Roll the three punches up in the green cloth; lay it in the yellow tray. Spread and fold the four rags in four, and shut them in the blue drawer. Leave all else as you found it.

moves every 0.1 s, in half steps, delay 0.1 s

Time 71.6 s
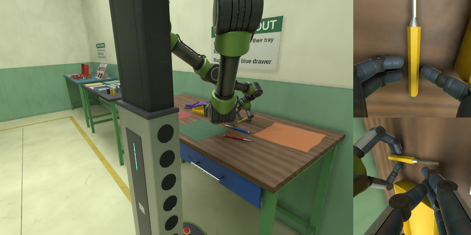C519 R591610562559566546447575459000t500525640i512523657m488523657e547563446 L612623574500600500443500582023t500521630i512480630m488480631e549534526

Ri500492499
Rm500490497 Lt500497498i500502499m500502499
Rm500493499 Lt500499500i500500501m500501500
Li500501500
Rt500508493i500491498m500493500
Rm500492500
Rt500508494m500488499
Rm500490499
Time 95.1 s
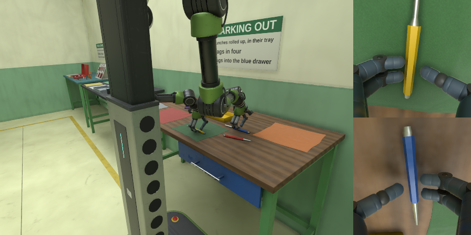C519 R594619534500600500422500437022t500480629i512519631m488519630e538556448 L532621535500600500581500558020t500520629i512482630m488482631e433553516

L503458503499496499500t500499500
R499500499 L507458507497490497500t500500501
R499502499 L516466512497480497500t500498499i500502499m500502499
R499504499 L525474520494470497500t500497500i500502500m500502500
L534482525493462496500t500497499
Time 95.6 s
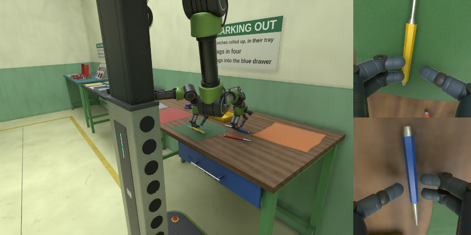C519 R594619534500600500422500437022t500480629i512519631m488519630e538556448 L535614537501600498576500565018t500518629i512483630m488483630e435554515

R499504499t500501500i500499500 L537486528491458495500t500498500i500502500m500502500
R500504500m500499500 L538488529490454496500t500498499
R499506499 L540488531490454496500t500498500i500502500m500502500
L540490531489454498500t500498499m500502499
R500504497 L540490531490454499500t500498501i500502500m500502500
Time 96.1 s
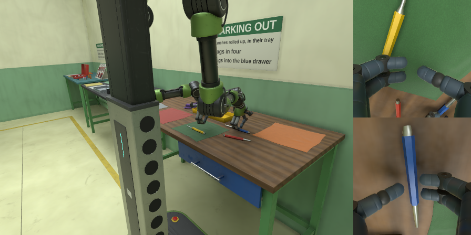C519 R594620534500600500422500437020t500481629i512518631m488518630e538556448 L542612543506600492553504585012t500515629i512486630m488486630e445556515

R500504497 L540490531490454499500t500498499m500502499
R500506497 L540488531490454499500t500498501i500503501m500502501
R499506499 L540490531489454498500t500499500i500501500m500501500
R499506499 L541490529487454499500t500496498i500503498m500503499
L542494525489454501500t500499500i500501500m500501500
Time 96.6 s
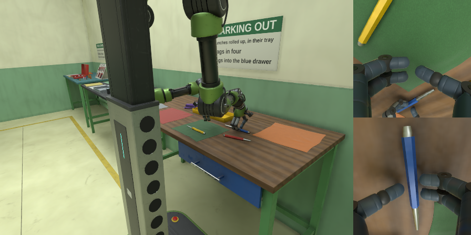C519 R594622534500600500422500437020t500481629i512518631m488518630e538556448 L550610549510599486524511596007t500512629i512488630m488488630e457557518

R499502499 L546496520487454502500t500498499i500503499m500502499
R499502499 L547504513487454502500t500501501i500500501m500500501
L551508506487454502500t500498499i500502499m500502499
Rt500502499i500498499m500498499 L554514500487454502500t500500501i500500501m500500501
Rt500500501i500499500m500500501 L555516499486454503500t500498499i500502499m500502499
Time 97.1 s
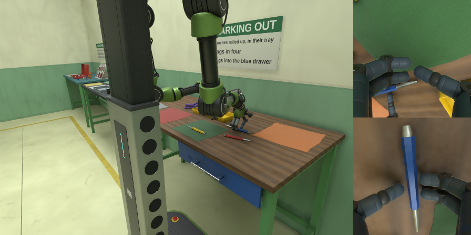C519 R594622534500600500422500437020t500481629i512518631m488518630e538556448 L560611552514597481493520598003t500510628i512490630m488490630e471557521

Rt500501500m500499500 L555516499486454503500t500497502i500504501m500504501
L555516499486456503500
Rm500499500 L557516497485456505500t500497501i500504501m500504501
L555516496485456505500t500499499i500501499m500501499
L554516497485456505500t500494496i500504497m500504497
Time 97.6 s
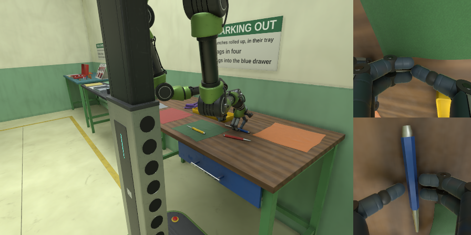C519 R594622534500600500422500437018t500482629i512517631m488517631e538556448 L572615551518595476463529588000t500507629i512494631m488494631e485554525

L549514496486460506500t500490493i500508495m500508495
Rt500501500i500499500 L540512498487466505500t500487491i500510494m500510494
L530508497492476503500t500491494i500507496m500507496
L517504499496486502500t500496498i500504499m500504499
L507500498497492500500t500500501i500501501m500501501
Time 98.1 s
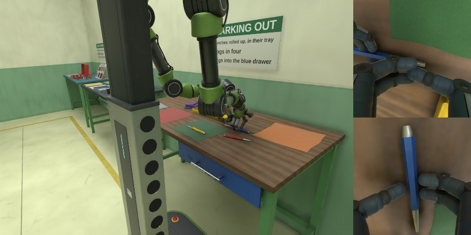C519 R594622534500600500422500437017t500482629i512517630m488517631e538556448 L580617551521594473444534575000t500502626i512497628m488497628e495551529

L501500499t500503502i500499502m500498502
Lt500502501
hold
Lm500501500
Lt500499500m500501500
L497502500
R500498500 L496506502
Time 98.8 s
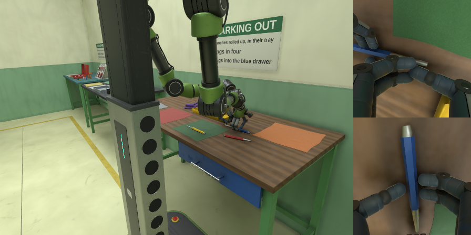C519 R594622534500600500422500437017t500483629i512516630m488517631e538556448 L580618551521594473443535574000t500505628i512496630m488496630e496551529

R500500500 L496510502
L496512502
L496510502
R500500500 L496508502
L497506500
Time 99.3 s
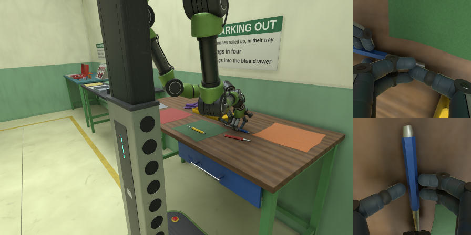C519 R594623534500600500422500437017t500483629i512516630m488517631e538556448 L580620552521594473443535574000t500505628i512496630m488496630e496551529

L497504500
R497500500 L499504499
R497502500
L499504499
R499502499
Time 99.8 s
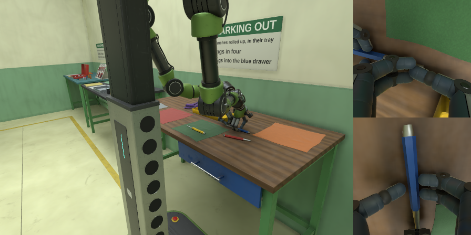C519 R594623534500600500422500437017t500483629i512516630m488517631e538556448 L580621552521594473443535574000t500505628i512496631m488496630e496551529

Li500501499
hold
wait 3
L499500499
hold
hold
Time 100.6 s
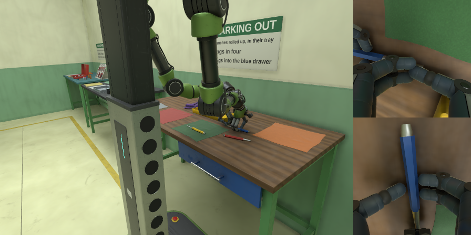C519 R594623534500600500422500437017t500483629i512516630m488517631e538556448 L580621552521594473443535574000t500504628i512496630m488496630e496551529

Rt500499501
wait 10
Rt500502500i500498500m500497500
Rt500505500i500495500m500495500
Rm500495500
Rt500505500i500495500m500495500
Rt500504497i500498498m500497498
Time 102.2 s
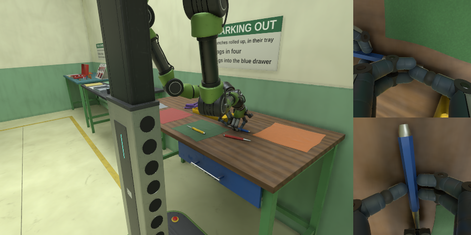C519 R594623534500600500422500437011t500485630i512513631m488514631e538556448 L580621552521594473443535574000t500504628i512496630m488496630e496551529

Rt500509494i500494496m500494496
Rt500513490i500490493m500490493
hold
Rt500512493i500490495m500489495
Rt500510495m500490495
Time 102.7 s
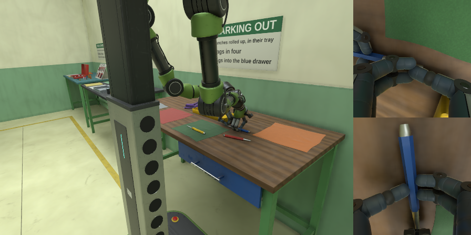C519 R594623534500600500422500437005t500490626i512512629m488512629e538556448 L580621552521594473443535574000t500504628i512496630m488496630e496551529

Rt500507498i500492497m500492497 Lt500497498i500503498m500503498
Rm500492496 Lt500493495i500506496m500506496
Lt500490494i500509495m500508495
Lt500493496i500506497m500506497
Lt500498499i500502499m500502499
Lt500502502i500499501m500499501
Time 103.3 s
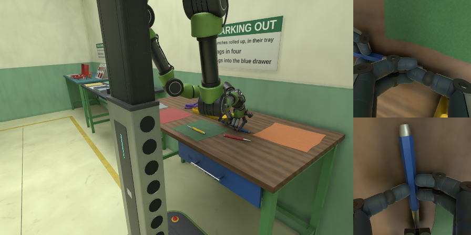C519 R594623534500600500422500437005t500490627i512512630m488512630e538556448 L580621552521594473443535574000t500502627i512497629m488497630e496551529

Lt500503502i500498501m500499501
Lt500502501
Li500501500
Lt500497498i500504498m500504498
Lt500493494i500507495m500507495
Lt500494495i500506496m500506496
Lt500498498i500502498m500502498
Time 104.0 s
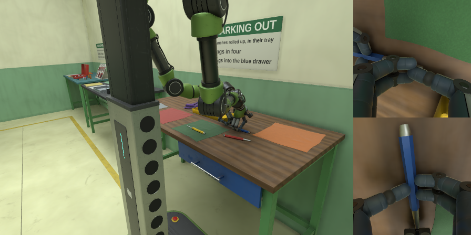C519 R594623534500600500422500437005t500490627i512512630m488512630e539556448 L580621552521594473443535574000t500503627i512497630m488497630e496551529

Lt500500501i500500501m500501500
Lt500503502i500498501m500498501
R499498499t500507497i500491495m500491495
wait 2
Lt500501501
Rt500507496 Li500501500m500501500
Rt500503498i500496498m500496498 Lt500496497i500504497m500505497
Rt500499500i500501500m500501500 Lt500491493i500508495m500508495
Rt500498500i500502500m500502500 Lt500492495i500507496
Rt500497500i500503500m500503500 Lt500497499i500503499m500503499
Ri500503500m500503500 Lt500503502i500499501m500499501
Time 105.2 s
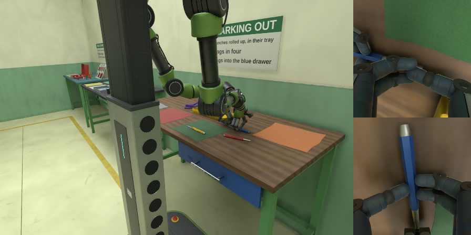C519 R594623534500600500422500437009t500487627i512513630m488514630e538556448 L580621552521594473443535574000t500502626i512498629m488498629e496551529

Rt500498500 Lt500504502i500497501m500497501
Rt500498500 Li500498501m500498501
Rt500498501 Lm500499500
Rt500498501i500501500
Rt500498502 Lt500501501
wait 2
R500502497 L497500500i500501500
R501502496m500501501 L497502500m500501500
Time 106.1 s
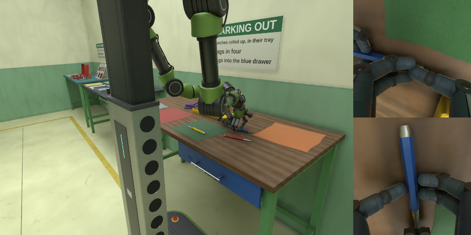C519 R594623534500600500422500437016t500483630i512516630m488516630e538556448 L580621552521594473443535574000t500504627i512495631m488495630e496551529

R503502494i500500501 Lt500500501
R504502493 L496504502
R504502493
R504502493t500499500 L496504502
Li500501499
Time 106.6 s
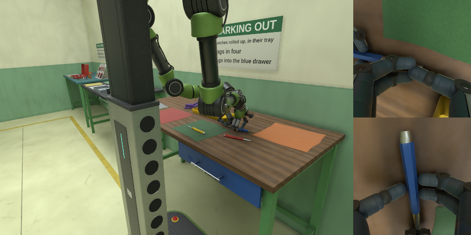C519 R595623533500600500422500437016t500483629i512516631m488516631e538556448 L579622552521594473443535574000t500504627i512496631m488496631e496551529

hold
hold
hold
hold
hold
hold
Rt500498502
hold
hold
Lm500501499
hold
hold
hold
hold
hold
Rt500497502
hold
hold
hold
hold
Lt500500501i500502499
hold
hold
Lt500501501
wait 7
Rt500496502
hold
hold
hold
Rt500504501i500495500m500495500
Rt500505500
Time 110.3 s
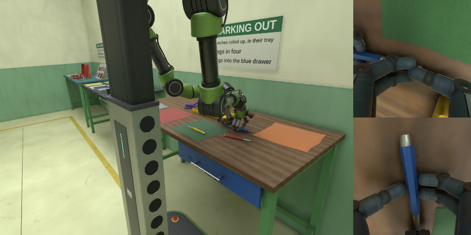C519 R595623533500600500422500437016t500482630i512516631m488516631e538556447 L579622552521594473443535574000t500503627i512496630m488496630e496551529

Rt500505500i500494500m500494500
Rt500501499i500499499m500499499
Rt500506496i500495497m500495497 Lm500502499
Rt500511492i500491494m500491494
Rt500514491i500489494m500489494
Li500501499
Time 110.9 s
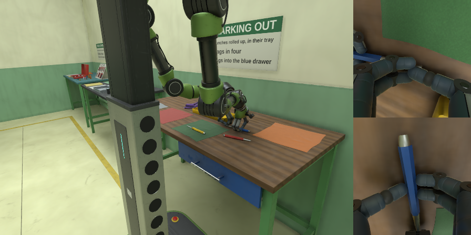C519 R595623533500600500422500437009t500486628i512512630m488513630e538556448 L579622552521594473443535574000t500503627i512496630m488496630e496551529

Ri500490495
Rt500512493
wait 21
Rt500511494i500490494m500489494
hold
hold
L497496500
L494490503
L489480509501502501500t500501501m500501500
L484470518504506501500
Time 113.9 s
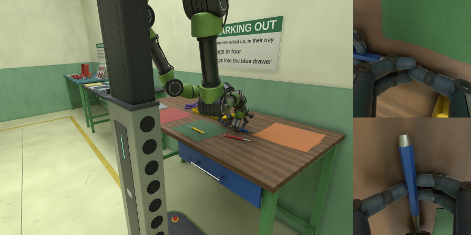C519 R595624533500600500422500437009t500486628i512512630m488512630e538556447 L579621553521594473443534574000t500504627i512496630m488496630e495551529

L470460530510514501500t500502501i500500499m500499500
L457456542514522502500t500505501i500497500m500497500
R499496499 L443454554519530503500t500509502i500493501m500493500
R499494499 L434454561523534505500t500506502i500496501m500496500
R499490499 L429454566524538506500t500506501i500494500m500494500
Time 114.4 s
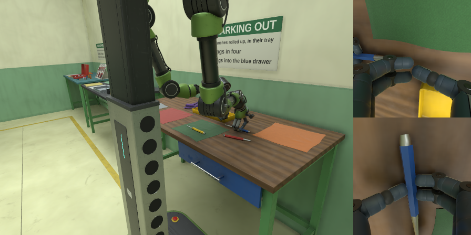C519 R595623533500600500422500437008t500486628i512511629m488511629e538556447 L570613562516597479454526585003t500511629i512491631m488491631e488553528

R499484499 L428456567524540506500t500504500
R499480499 L427458566523540507500t500504500i500496500m500495500
R497476500 L428464564522542506500t500503500i500496500m500496500
R492474500 L428472561519542506500
R484472499 L429480557514544505500t500502500i500497500m500498500
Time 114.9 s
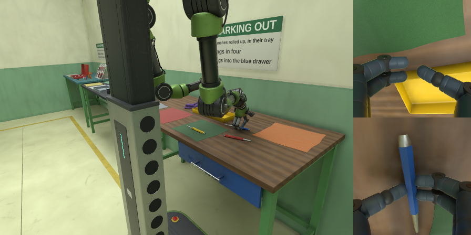C519 R595620533500600500422500437008t500486628i512511629m488511629e538556447 L556605575507599491479511597013t500516629i512486631m488486631e477556526

R475468501 L430488553513544504500
R466466502 L430492550510546501500t500502500i500498500m500498500
R459464503 L430494550510546501500
R456466503m500491496 L430496550509548502500t500502500i500498500m500498500
R451470504 L432496551509548502500t500501500
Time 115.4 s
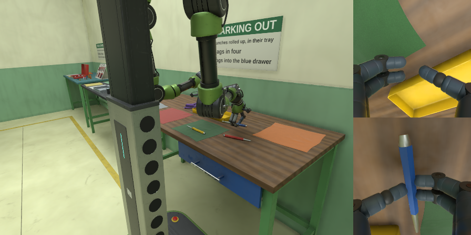C519 R589614533500600500422500437008t500486628i512511629m488511629e536556445 L542604585503600495510504599018t500518630i512483631m488483631e467557522

R444476506 L433496550509546502500t500502500i500498500m500498500
R432486506500502500500 L434496548506544503500t500501500
R424494506 L438496544506542503500t500501500
R417502508 L448496536506536503500
R413506507500502500500 L462496527504526501500
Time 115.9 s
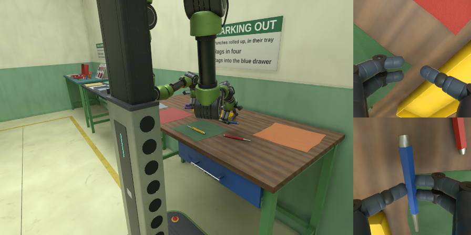C519 R576611535500600500422500438008t500486628i512511629m488511629e533557442 L529603595501600499539501592021t500520630i512481631m488482631e461558518

R413508507500504500500 L477496517504516501500
R411510506
R413510507
R411510506500502500500
R410508507500504500500
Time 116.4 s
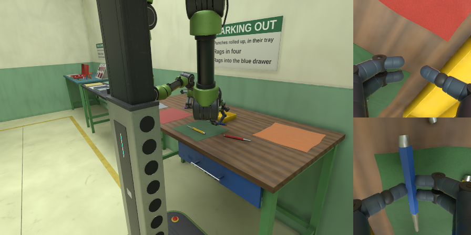C519 R558614536501600500421500439008t500486628i512511629m488511630e530557440 L527603597500600500546500589021t500520630i512481631m488481631e461558518

R410508507
R414508508
R421508507501502501500
R434506505501502501500
R449504502
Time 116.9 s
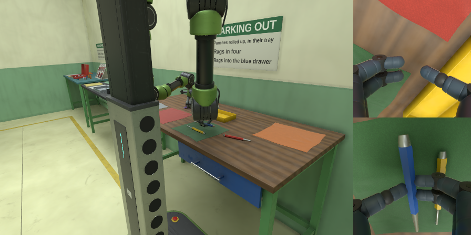C519 R542615538501600500419501441008t500486628i512511629m488511630e529557441 L526603597500600500546500589021t500520630i512481631m488481631e461558518

hold
R484500499t500512493i500492496m500491495
hold
hold
hold
hold
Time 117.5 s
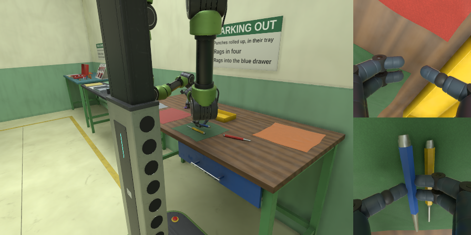C519 R538616538500600500419500441008t500486628i512511629m488511629e528557441 L527603597500600500546500589021t500520630i512481631m488481631e461558518

hold
L498500496
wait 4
R500502497 L500498497
R500508497
R500512497
R499514499
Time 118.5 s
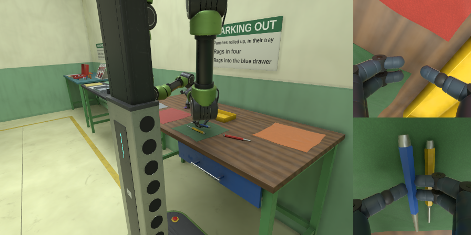C519 R538617538500600500419500441008t500486628i512511629m488511629e528557441 L526603597500600500546500589021t500520630i512481631m488481631e461558517

R500514500
R499512499
R499508499
R500506497
R500506497
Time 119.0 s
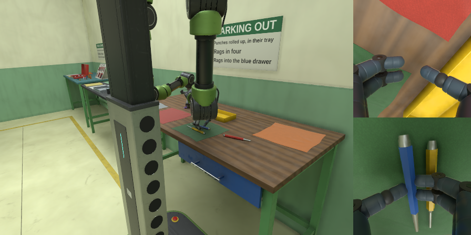C519 R538620538500600500419500441008t500486628i512511629m488511629e528557441 L527603597500600500546500589021t500520630i512481631m488481631e461558517

R500506497i500492498
R500506497
R499504499
R499504499
R499504499
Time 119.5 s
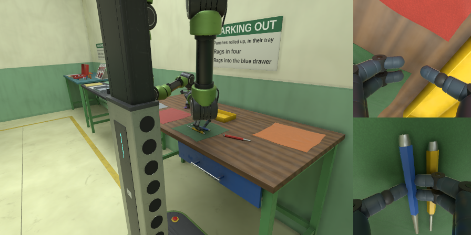C519 R538621538500600500419500441008t500486628i512511630m488511629e528557442 L527603597500600500546500589021t500520630i512481631m488481631e461558517

R500498497
hold
hold
hold
R499498499
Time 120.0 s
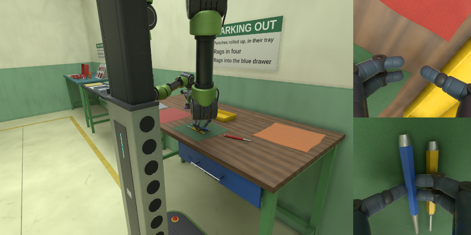C519 R538621538500600500419500441008t500486628i512511630m488511629e528557441 L527603597500600500546500589021t500520630i512481631m488481631e461558517

Ri500492495
hold
hold
Rt500511494i500494497m500493496
R500498500t500509495i500495498m500494497
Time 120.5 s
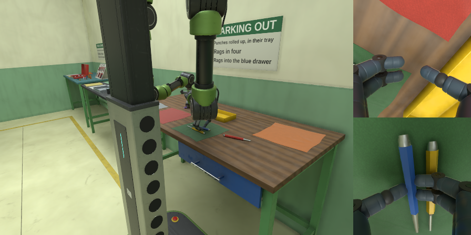C519 R538621538500600500419500441008t500486628i512511629m488511629e528557442 L527603597500600500546500589021t500520630i512481631m488481631e461558517

R501498499t500504498i500497499m500497499
R501498499t500499500i500499500m500499500
R501498499t500498500i500501500m500501500
R501498499t500498499i500503499m500503499
Ri500504500m500504500
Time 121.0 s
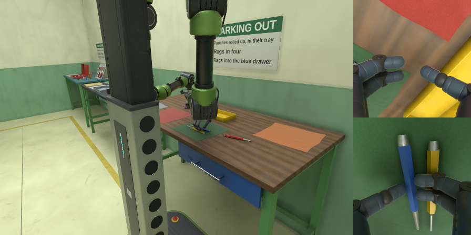C519 R538621538500600500419500441011t500484629i512512630m488512630e528557442 L527603597500600500546500589021t500520630i512481631m488481631e461558517

Rt500499500i500504500m500504500
Rt500499501i500503501m500503501
Rt500499501i500502501
hold
hold
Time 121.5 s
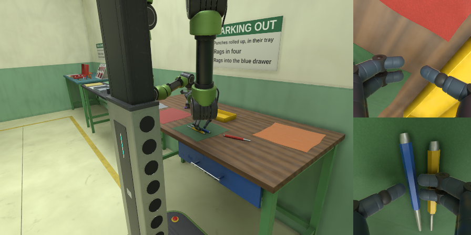C519 R539621538500600500419500441016t500482629i512516630m488516630e528557442 L527603597500600500546500589021t500520630i512481631m488481631e461558517

R499492499i500501500
R499486499
R499472499
R500462497500502500500
R507456493501504501500
